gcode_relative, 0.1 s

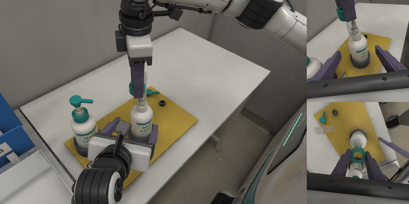R 489 56 249, 0 0 -100, -81 59 0, 41. L 446 103 159, 45 -74 -50, -85 -52 0, 100. Base. Camera 196 332 627, 44 -52 -73, -73 -68 5

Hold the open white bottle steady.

T1 G91 G1 X-1.8 Y-2.2 Z-5.1 A0.0 B0.0 C0.0 S31.6
T2 G91 G1 X2.2 Y-4.0 Z-6.0
